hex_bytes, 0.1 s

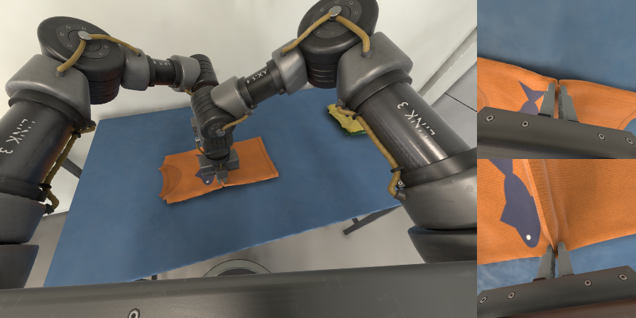R -56 513 305, 0 100 1, 96 0 28, 7. L -106 515 474, 0 100 0, 96 0 28, 8. Base. Head -3 53. Camera 1364, 0 80 61, 100 0 0

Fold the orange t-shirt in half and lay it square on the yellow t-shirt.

80380778D800800800F0C802801789800800800F10800800800800800
